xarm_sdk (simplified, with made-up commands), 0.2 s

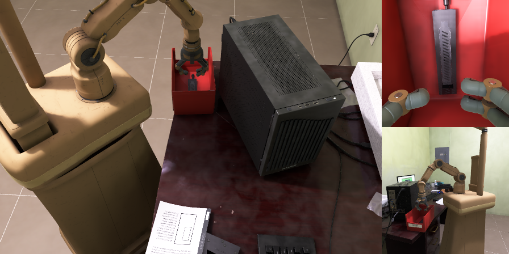R 403 -39 107, 1 0 -100, 77 -64 1, 28, tips 0 -22 108, 10 20 109, -10 20 109. Camera -209 -744 958, 41 48 -78, 75 -66 -1
arm.set_servo_cartesian([403.4, -38.8, 107.3, 179.7, -0.3, 50.4])
arm.set_gripper_position(221)
arm.move_thumb(0.0, -21.6, 108.3)
arm.move_index(9.7, 20.3, 109.3)
arm.move_middle(-9.7, 20.3, 109.4)

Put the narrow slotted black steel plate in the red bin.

arm.set_servo_cartesian([389.6, -37.9, 155.3, 180.0, 0.0, 50.3])
arm.set_gripper_position(387)
arm.move_thumb(0.0, -33.6, 111.3)
arm.move_index(9.7, 33.3, 112.3)
arm.move_middle(-9.7, 33.3, 112.4)
